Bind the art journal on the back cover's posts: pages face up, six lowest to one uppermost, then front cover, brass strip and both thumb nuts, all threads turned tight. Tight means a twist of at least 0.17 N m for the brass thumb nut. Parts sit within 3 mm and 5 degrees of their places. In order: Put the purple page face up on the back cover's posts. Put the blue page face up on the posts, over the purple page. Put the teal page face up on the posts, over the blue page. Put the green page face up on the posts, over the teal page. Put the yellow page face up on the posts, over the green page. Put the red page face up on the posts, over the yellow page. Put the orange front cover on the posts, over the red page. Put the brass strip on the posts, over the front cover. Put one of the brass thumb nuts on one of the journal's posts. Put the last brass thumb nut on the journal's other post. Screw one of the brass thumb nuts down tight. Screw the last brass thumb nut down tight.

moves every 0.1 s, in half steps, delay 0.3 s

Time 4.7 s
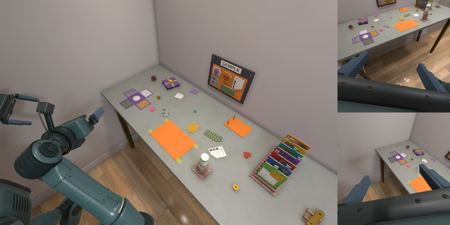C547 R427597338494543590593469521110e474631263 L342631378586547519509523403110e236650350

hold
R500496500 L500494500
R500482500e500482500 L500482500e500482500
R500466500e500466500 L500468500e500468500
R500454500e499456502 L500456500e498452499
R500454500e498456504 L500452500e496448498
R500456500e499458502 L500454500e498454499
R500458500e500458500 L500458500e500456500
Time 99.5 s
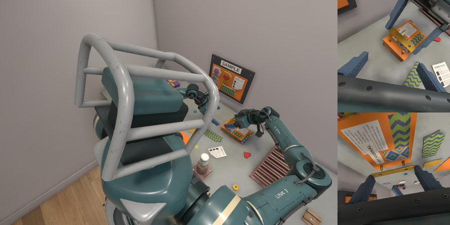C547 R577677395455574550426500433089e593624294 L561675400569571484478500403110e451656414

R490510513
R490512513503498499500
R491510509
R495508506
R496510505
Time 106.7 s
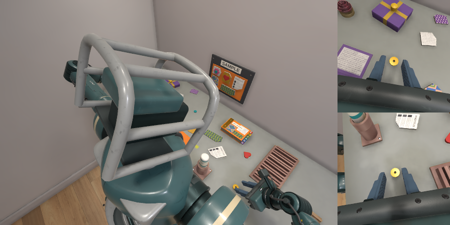C547 R566682310462577552580500560036e580619210 L472684460545573551575500434036e395598403

R492526512500484500500
R494524508500490500500
R496522505
R499514502
hold
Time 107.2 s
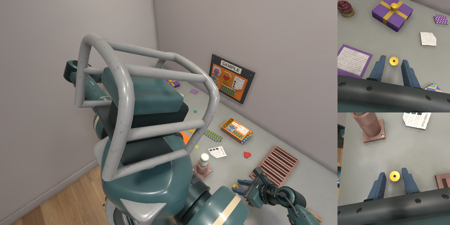C547 R564688313454576546571500571036e585623217 L472683460545573551575500434036e395598403

hold
R500498500500500500485
hold
hold
hold
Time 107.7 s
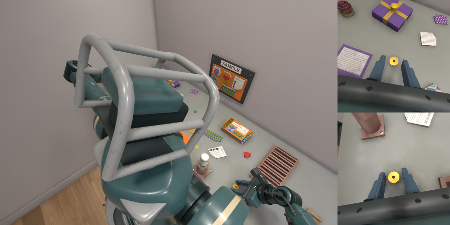C547 R564691314454577545570500572036e585624218 L472683460545573551575500434036e395598403

hold
hold
R500482509500504500497
R502462521500510500500
R504454539500518500500e510492516
R505458557500526500500e519494526
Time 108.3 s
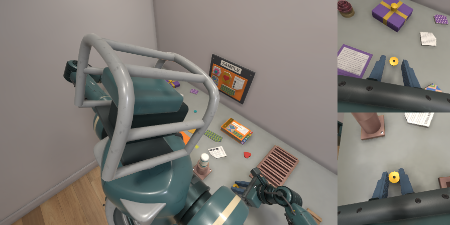C547 R564691314454577545570500571023e585624218 L472683460545573551575500434036e395598403

R505462570500532500500
R507468578500534500500
R508474580500534500500
R509482581500534500500
R509490581500534500500
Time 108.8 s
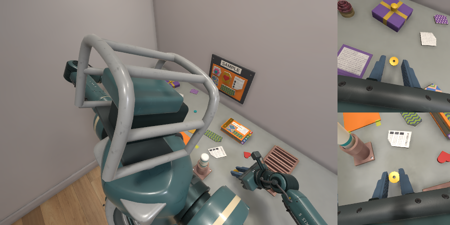C547 R565679328465577554584500554023e589623223 L472683460545573551575500434036e395598403

R509494583500534500500
R508500585500532500500
R507504587500532500500
R508506585500532500500e508516594
R509506583500532500500
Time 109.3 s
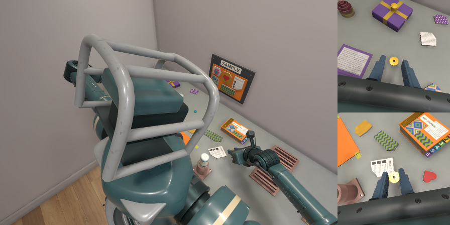C547 R566676349481577561596500529023e597626243 L472683460545573551575500434036e395598403

R509506583501532498500
R508506585501534498500
R508506585500534500500
R507506576500530500500
R504504544500518500500
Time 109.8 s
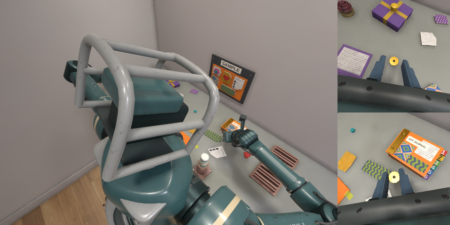C547 R568677375503577564600500496023e598632268 L472684460545574551575500434036e395598403

R502500514
hold
hold
R502502510
R504502521 L502502501500502500500
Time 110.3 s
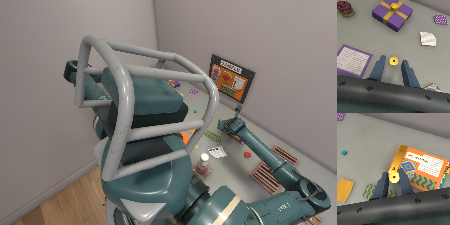C547 R569678388514577563598500479023e594635285 L472683460545573551575500434036e395598403

R505504524 L509512504500516500500
R504502521 L516524509500528500500
R503504517 L516528509500530500500
R503506512 L515526507500524500500
R499508506 L511524505500516500500
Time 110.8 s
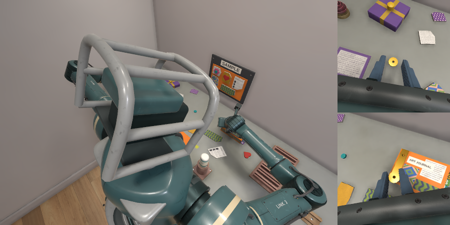C547 R570678392514577563598500479023e593635288 L473685460549573547569500428036e395598404

R499508502 L505524502500508500485
R500508500 L502514501
R501508498
hold
L500500500
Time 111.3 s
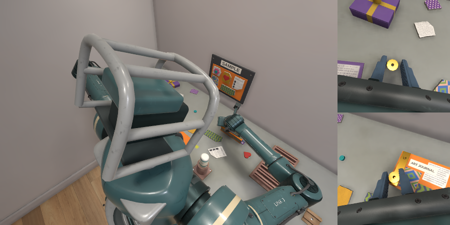C547 R571680394514577563598500479023e592636290 L476692462556573539557500418027e401600409

L500500500500500500497
hold
R500502500500500500509 L500500500
hold
hold
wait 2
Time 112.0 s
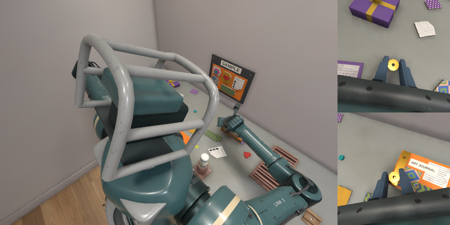C547 R571681394513577563598500479029e592637290 L476692462556573539557500418024e401600409

hold
L512482492501502498500
L531466481502504496500
L555462466503504493500
R501498498 L576468453504506491500
R501484494500498500500e507484494 L587472447507508490500
R501470487500494500540 L590474446507506490500
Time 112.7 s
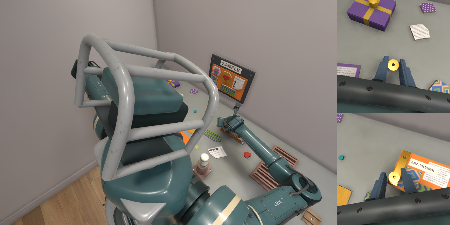C547 R571681394513577563598500479032e592637290 L479689460558572538556500417024e400599409

R507470484497488501540 L591476444505508489500
R512480483497480501540 L592478443504510491500
R521492483497472501540 L590482442503510493500
R523500482497466503540 L590484442502512495500e542608508
R525500483497466501540 L589488444501516498500e558608507
